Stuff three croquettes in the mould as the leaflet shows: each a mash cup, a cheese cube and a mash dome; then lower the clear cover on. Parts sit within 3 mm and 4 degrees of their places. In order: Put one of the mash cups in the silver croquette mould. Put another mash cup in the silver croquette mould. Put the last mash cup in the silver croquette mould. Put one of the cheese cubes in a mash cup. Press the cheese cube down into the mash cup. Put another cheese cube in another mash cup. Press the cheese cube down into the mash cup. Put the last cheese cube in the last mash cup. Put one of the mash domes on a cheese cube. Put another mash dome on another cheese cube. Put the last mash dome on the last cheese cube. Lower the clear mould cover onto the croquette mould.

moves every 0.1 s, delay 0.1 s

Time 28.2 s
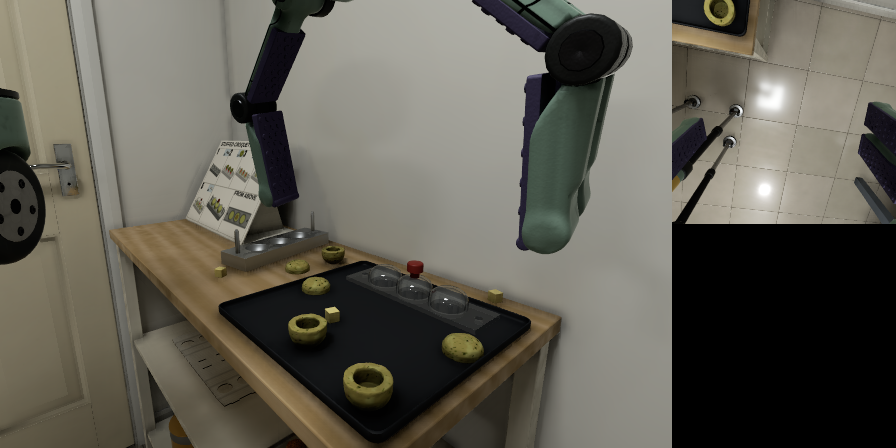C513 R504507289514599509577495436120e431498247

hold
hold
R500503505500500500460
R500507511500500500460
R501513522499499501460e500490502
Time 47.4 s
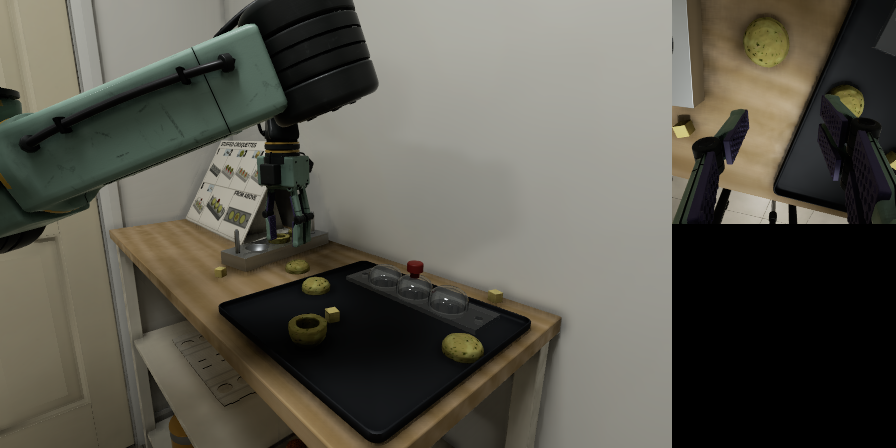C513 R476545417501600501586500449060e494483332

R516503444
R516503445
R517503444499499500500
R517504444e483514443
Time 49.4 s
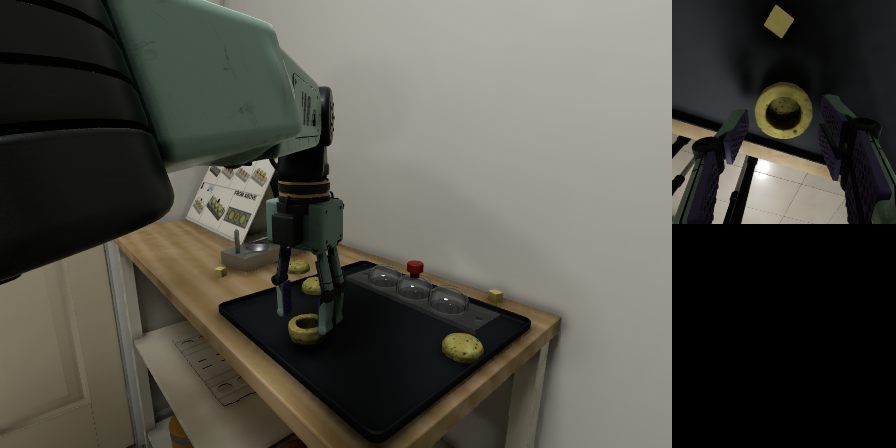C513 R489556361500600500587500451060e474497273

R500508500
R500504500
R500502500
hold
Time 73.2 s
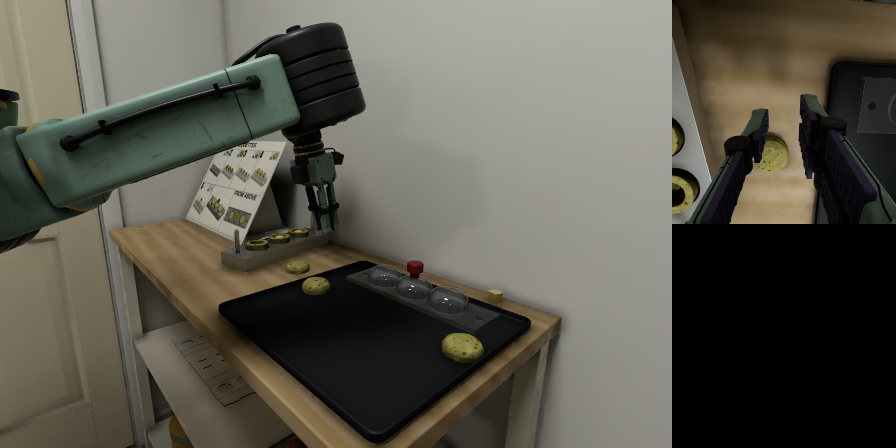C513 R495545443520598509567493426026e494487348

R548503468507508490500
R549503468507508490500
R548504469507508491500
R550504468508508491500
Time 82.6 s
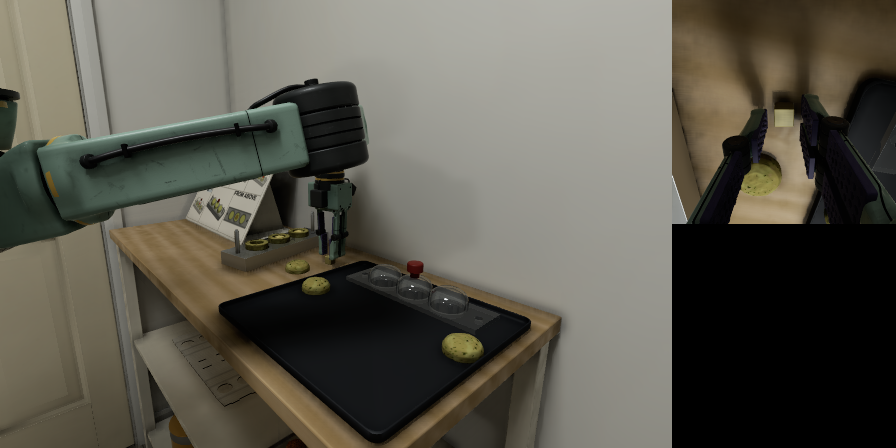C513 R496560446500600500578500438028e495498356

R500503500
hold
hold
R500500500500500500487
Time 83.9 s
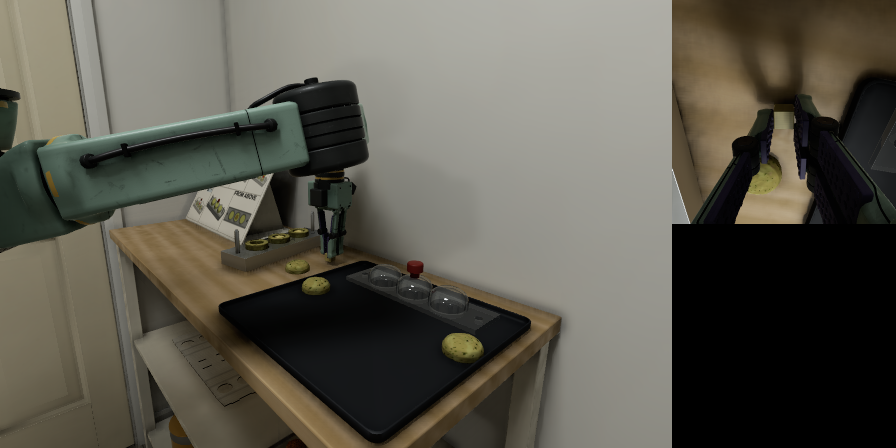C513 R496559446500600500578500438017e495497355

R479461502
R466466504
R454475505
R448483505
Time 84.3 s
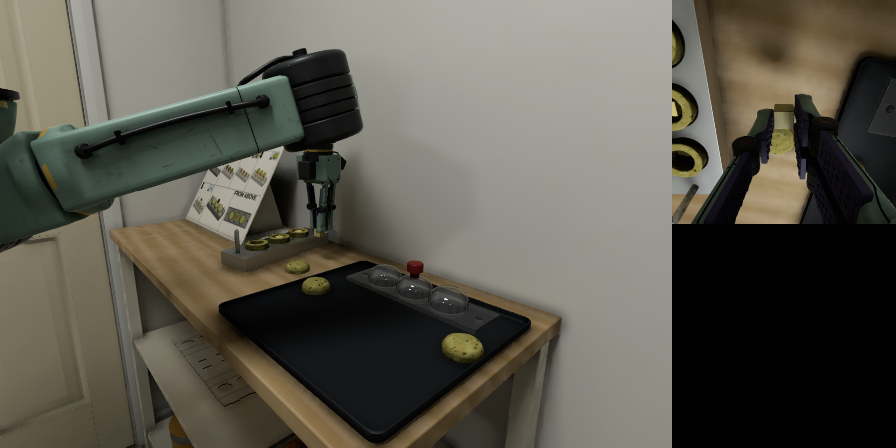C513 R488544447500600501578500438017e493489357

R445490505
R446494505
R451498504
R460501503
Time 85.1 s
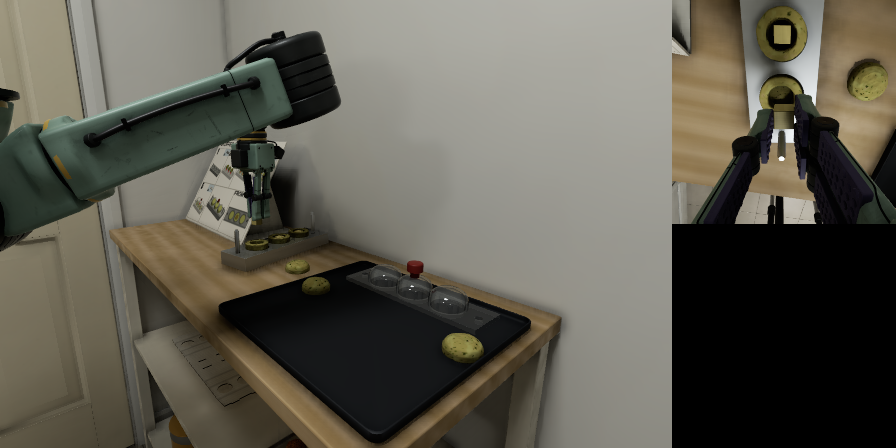C513 R454540451500600500578500438017e487483367

hold
hold
R500503500
R500507500
R501514500
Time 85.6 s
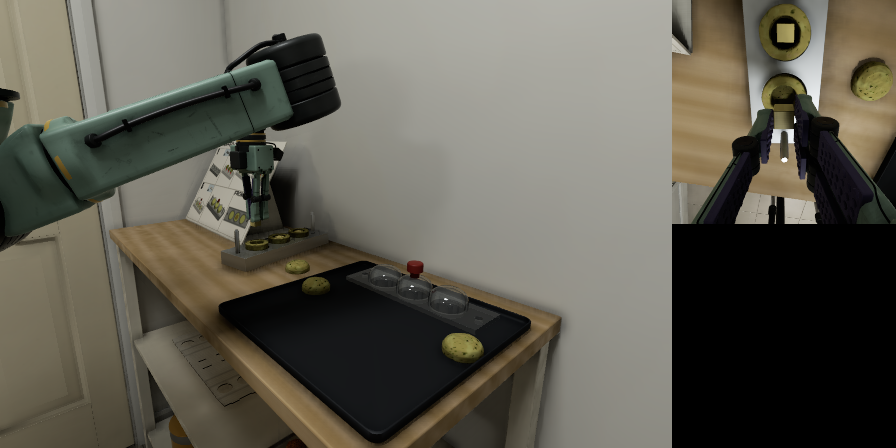C513 R454541452500600500578500438017e487484367

R501519500
R500521500
R500519500
R500516500
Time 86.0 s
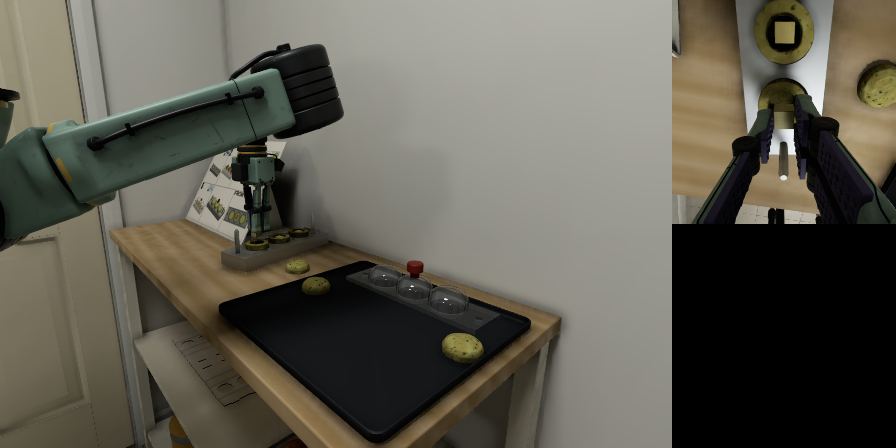C513 R454548452500600500578500438017e488487368

R500512500500501500500
R500508500
R500505500
hold
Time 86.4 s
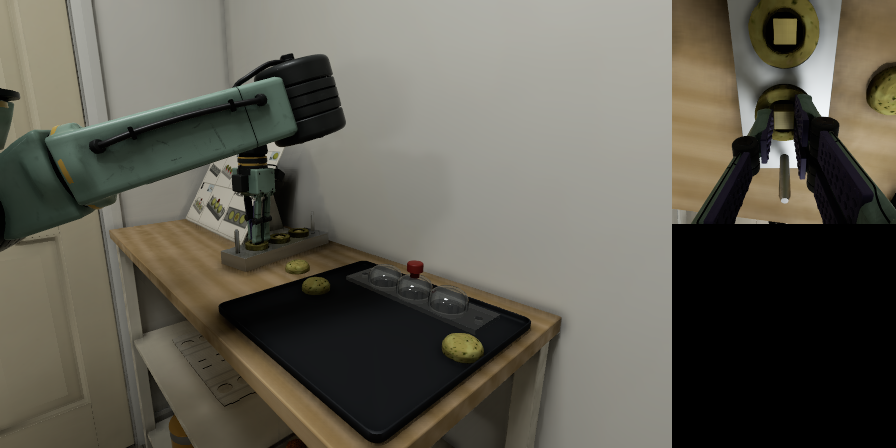C513 R454553452500600500578500437017e489489368

hold
hold
R500500500500500500503
hold
hold
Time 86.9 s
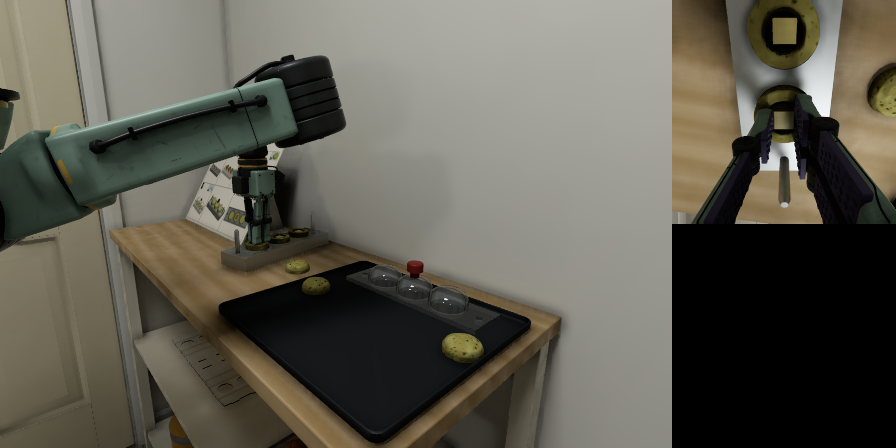C513 R454554452500600500578500437018e489489368

hold
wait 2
R500495500
R500490499
R503485498500498500500
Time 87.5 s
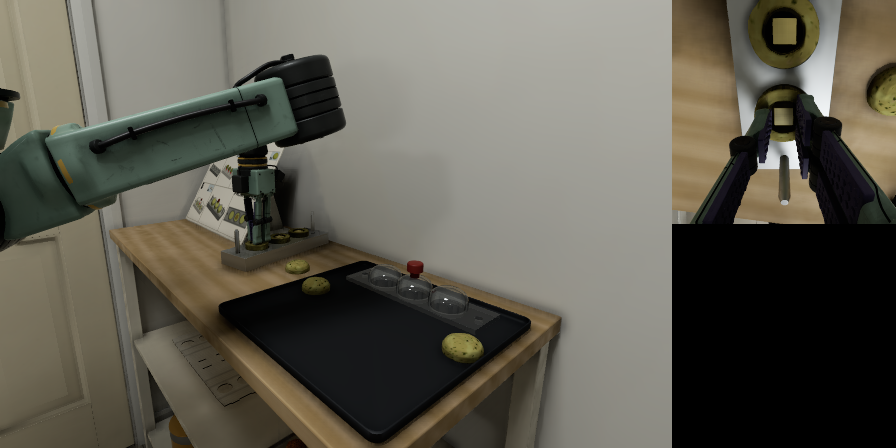C513 R454553452500600500578500437020e489489368

R508484495500497500540
R516488491500494500500
R522496486500490500500
R529502482500486500500
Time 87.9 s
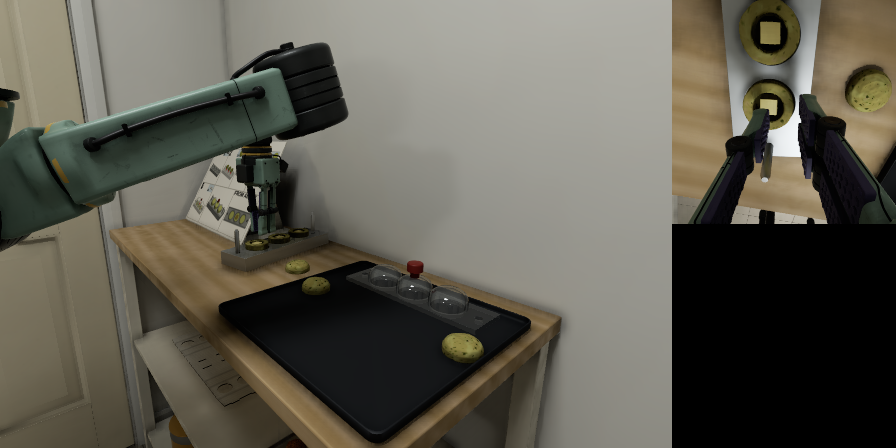C513 R458547449500600500582500442028e489487365

R533506479499484500500
R534509479499485500500
R531510481500486500500
R524510485500489500500
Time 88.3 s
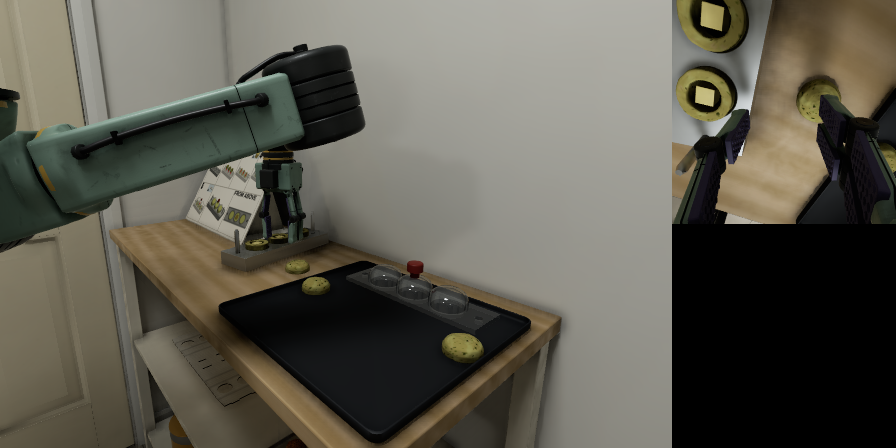C513 R471550440500600500592500461060e494490354

R519510488500492499500
R513510492
R507509496500498500500
R502505499
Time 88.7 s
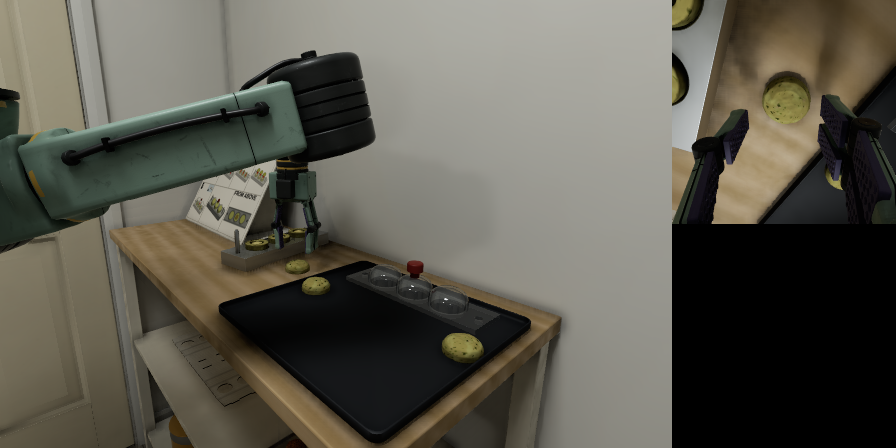C513 R478554435500600500595500470060e496493347

hold
R500500500
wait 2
R500503500
R501508501
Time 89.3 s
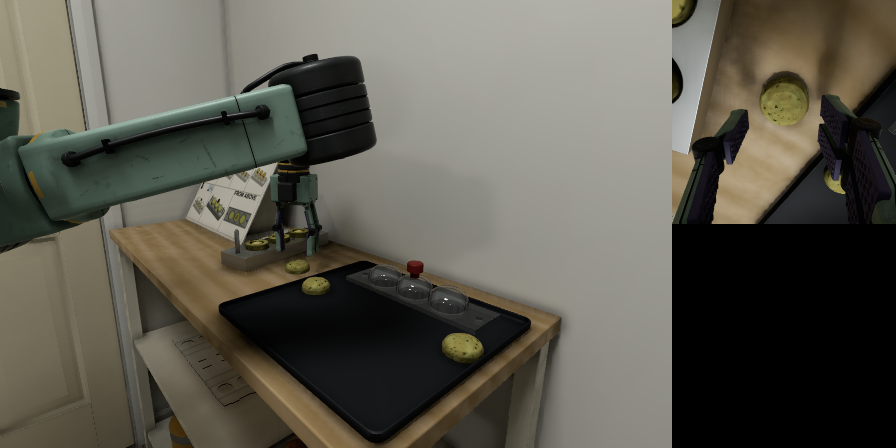C513 R478555435500600500596500471060e496494346

R501514501499501500500
R501518502
R500518501
R500515500
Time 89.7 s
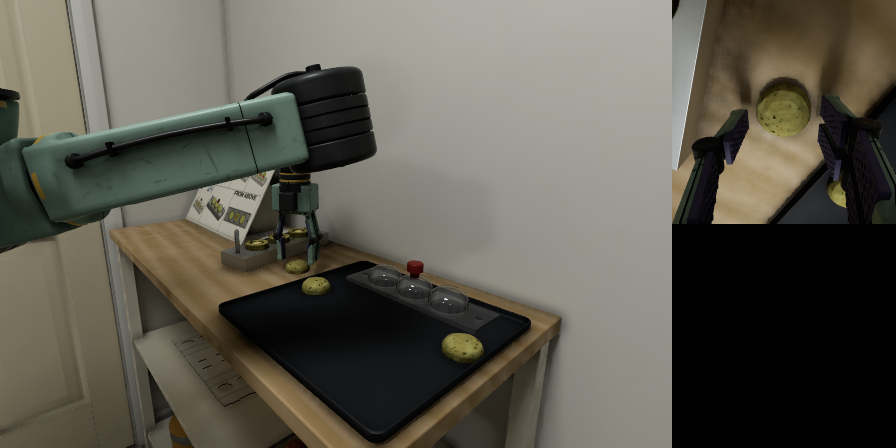C513 R479561436500600499595500470060e496496347

R500509500
R500505500
R500503500
hold
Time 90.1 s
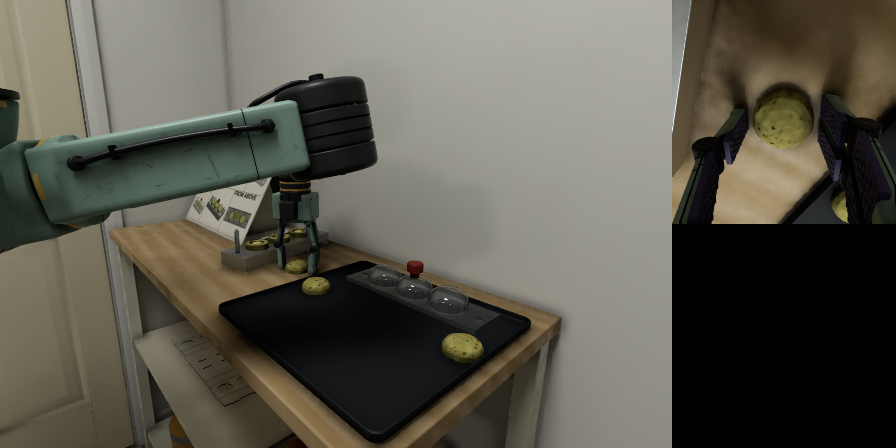C513 R479564436500600500595500470060e497498348

hold
R500500500500500500490
hold
hold
hold
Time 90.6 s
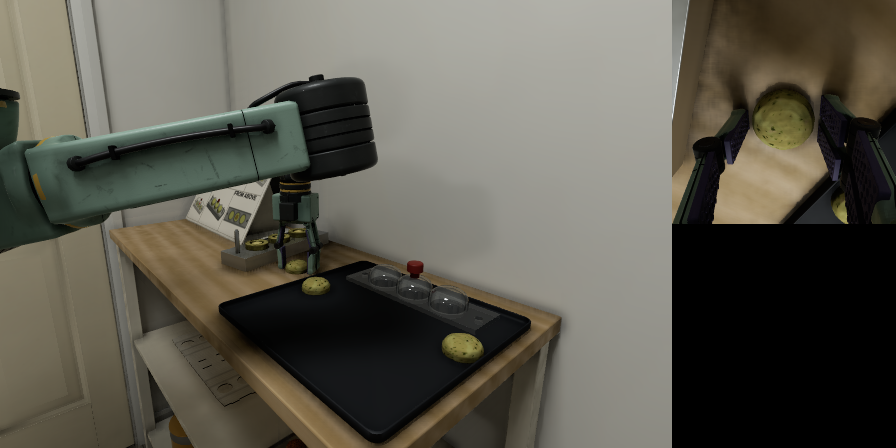C513 R479565436500600500595500470059e497498348

hold
hold
R500500500500500500506
hold
hold
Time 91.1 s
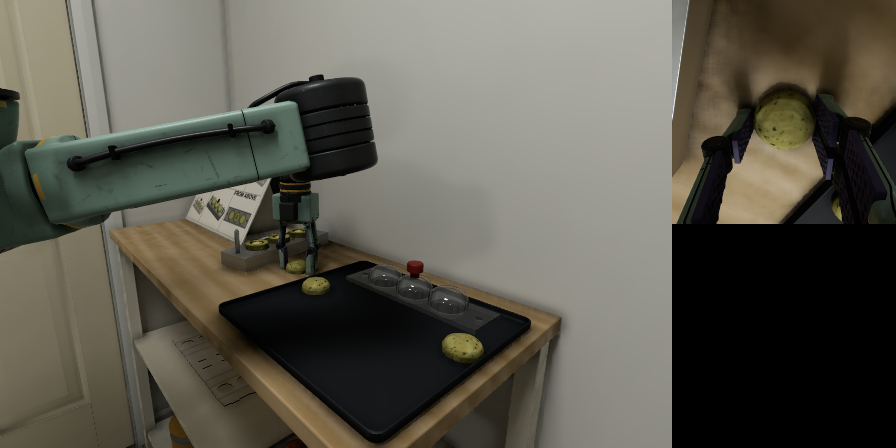C513 R479565436500600500595500470051e497498348

hold
hold
R501499500
hold
hold
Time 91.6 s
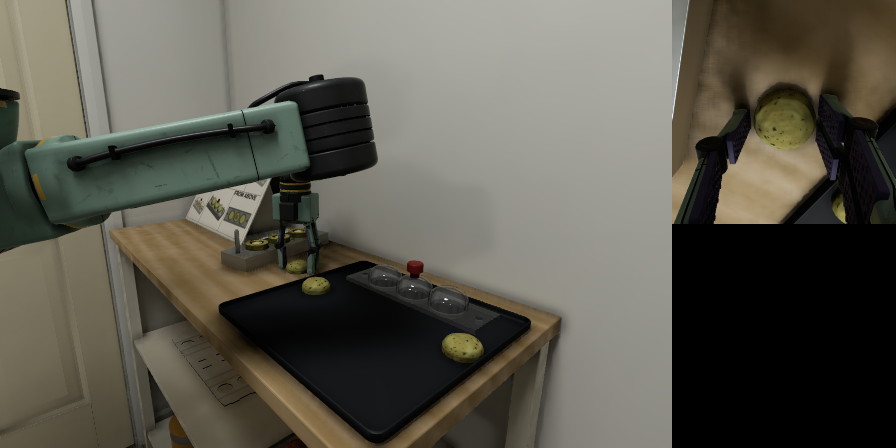C513 R479565436500600500595500470057e497498348

hold
R500500500500500500493
hold
hold
hold
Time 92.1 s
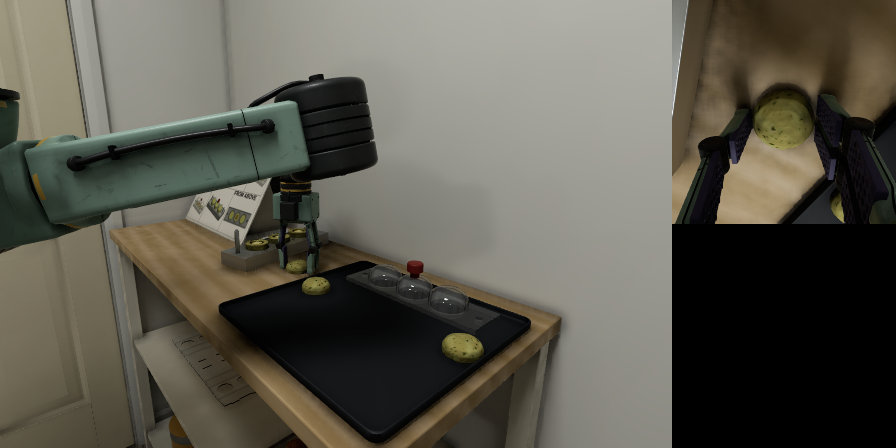C513 R479564436500600500595500470051e497498348

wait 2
R500493500
R500485501
R500473503501499500500
R499464508501497500500
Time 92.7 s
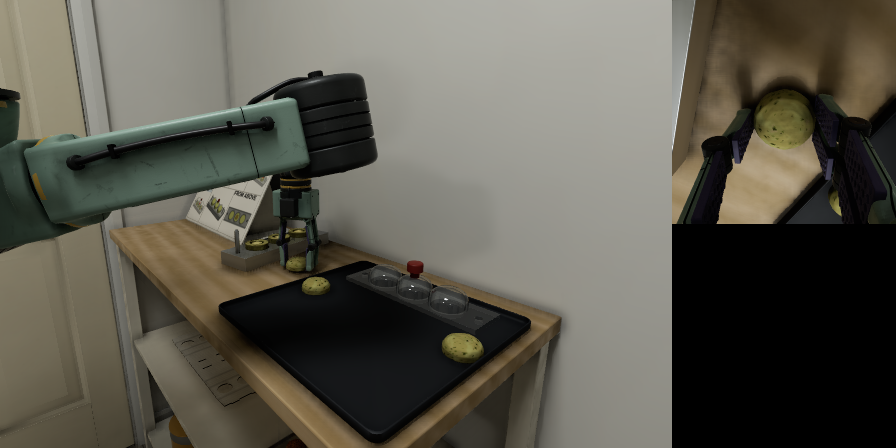C513 R479562436500600500595500470051e497497347

R497461521500494500500
R495464535499491500500
R493473546499490500500
R493482552500489499500
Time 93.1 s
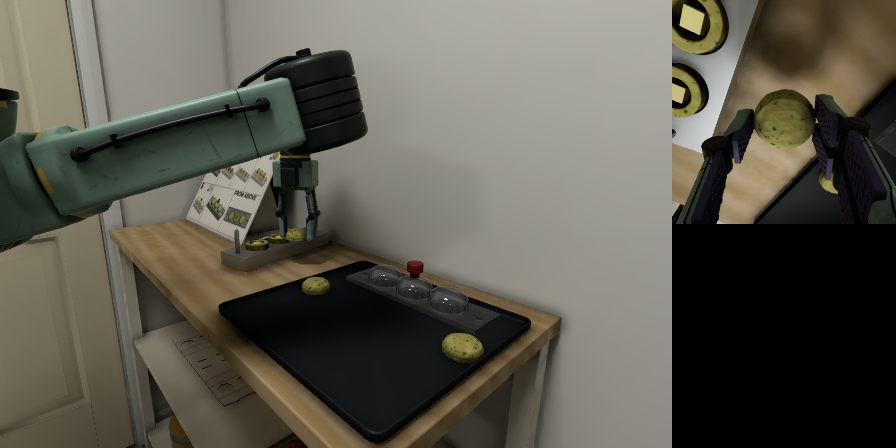C513 R478547444500600500597500478051e493490355

R492489556501489499500
R493494554501490500500
R494498548500492500500
R495502540500494499500
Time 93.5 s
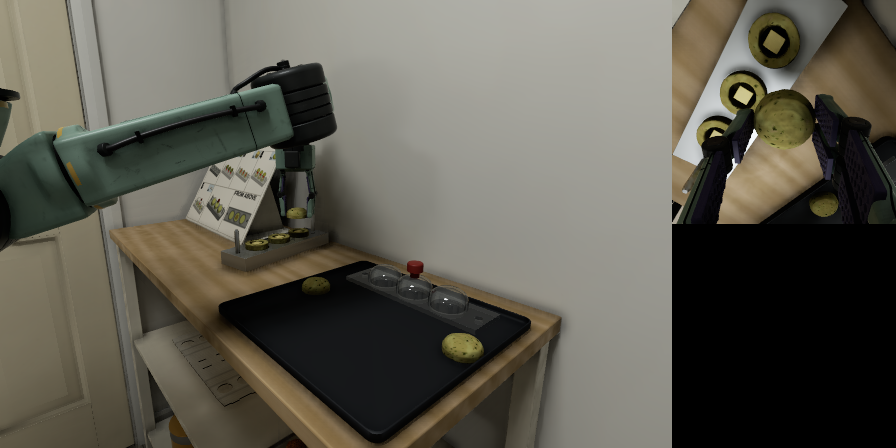C513 R476541466500600500600500493051e485490377

R497505527501497499500
R499507515
hold
hold
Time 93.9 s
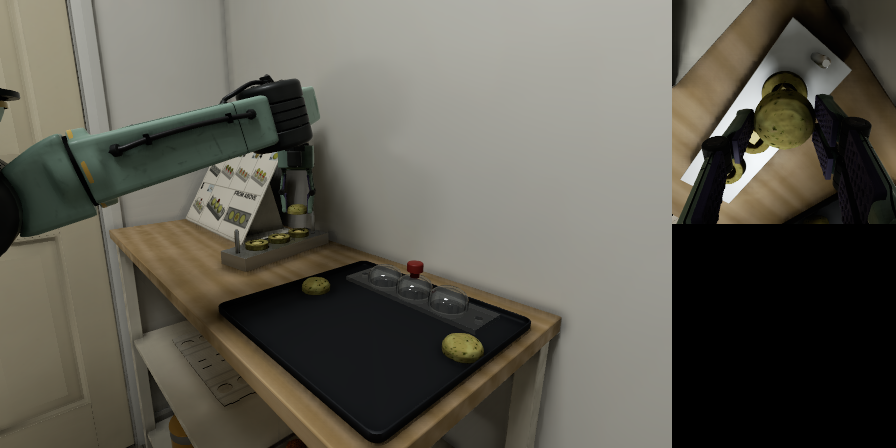C513 R475542477500600499600500498051e477493389

hold
R500500500
R500501500
R500504500
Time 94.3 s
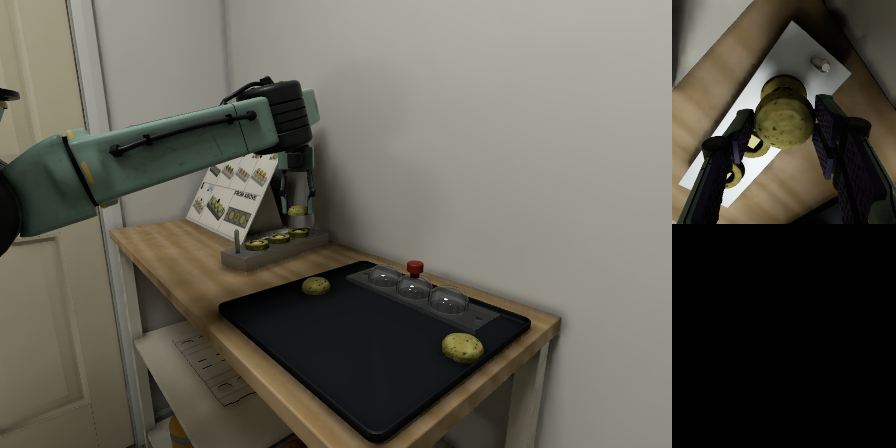C513 R475543478500600500600500498051e477493389

R500508500
R499515500
R499519500
R500519500
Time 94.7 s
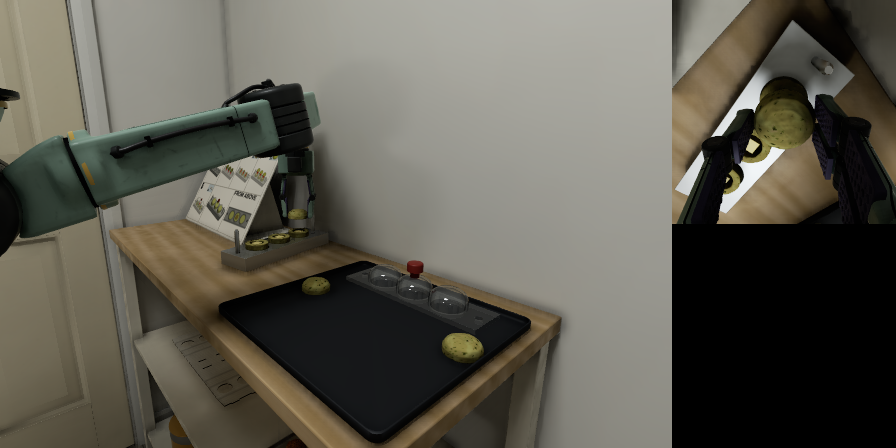C513 R475546478500600500600500498051e478494388

R500515500
R500511500
R500507500
hold
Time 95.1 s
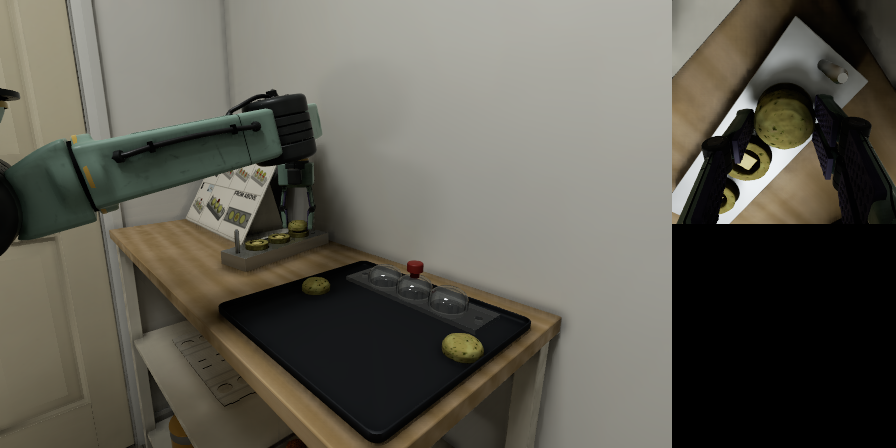C513 R475553478500600500600500498051e479497388

R500501500500500500510
hold
hold
hold
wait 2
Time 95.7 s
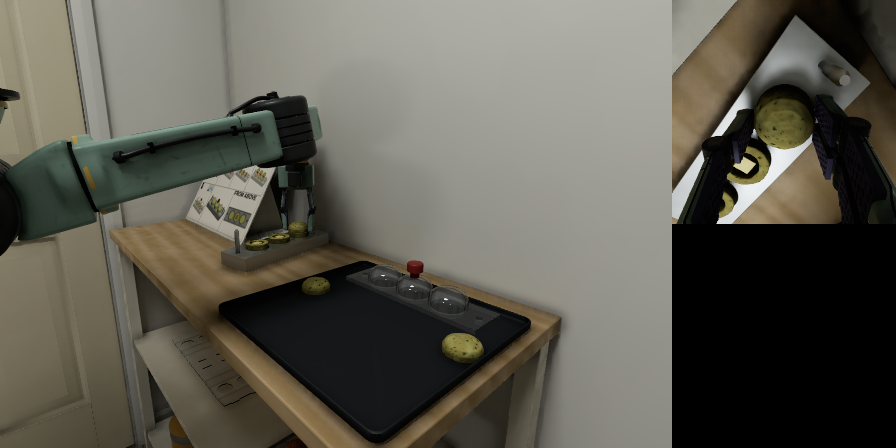C513 R475553478500600500600500498051e479498388

hold
hold
hold
hold
R500494500
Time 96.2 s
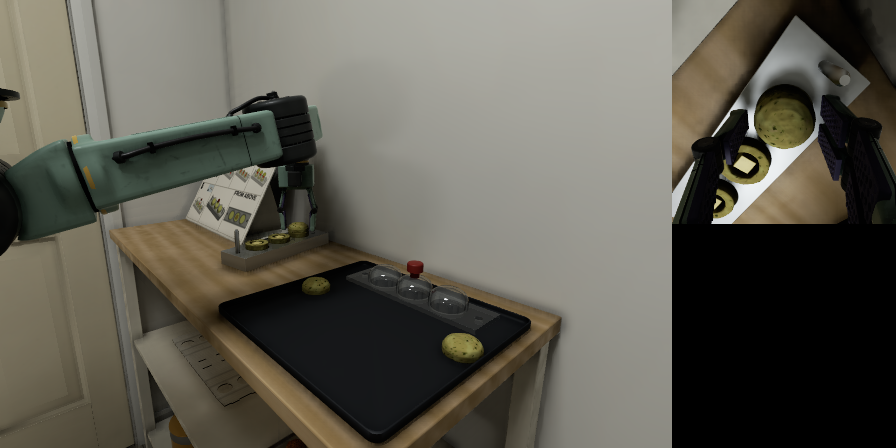C513 R475553478500600500600500498061e479498388

R500486500
R500477499
R501473496500499500500
R504477485500498500500
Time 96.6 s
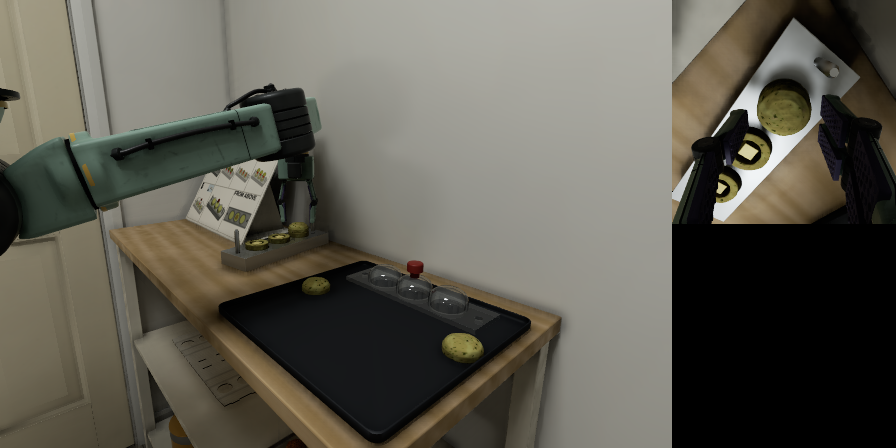C513 R475547478500600500600500498061e478495388

R507483471500497500500
R511493457500496500500
R513498450500494500500e530500452
R515503446499493500500e528502449
